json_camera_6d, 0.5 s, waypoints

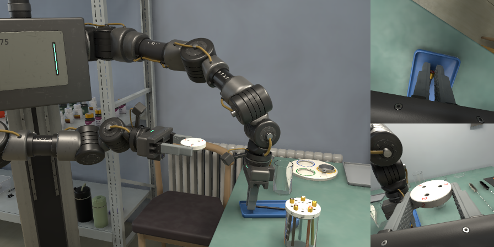R 17 55 815, 93 12 -34, -36 24 -90, 59. L 177 216 927, -8 96 29, 2 -29 96, 9. Camera 1349, -2 -96 -28
{"right": {"position": [0.017, 0.055, 0.815], "rotation": [0.023, -0.963, -0.268, -0.359, 0.243, -0.901], "gripper": 0.059}, "left": {"position": [0.177, 0.216, 0.927], "rotation": [-0.997, -0.078, -0.003, 0.020, -0.286, 0.958], "gripper": 0.009}}

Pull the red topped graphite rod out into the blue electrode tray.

{"right": {"position": [0.016, 0.054, 0.815], "rotation": [0.022, -0.961, -0.276, -0.358, 0.251, -0.900], "gripper": 0.050}, "left": {"position": [0.176, 0.223, 0.928], "rotation": [-0.996, -0.082, -0.020, 0.005, -0.284, 0.959], "gripper": 0.024}}
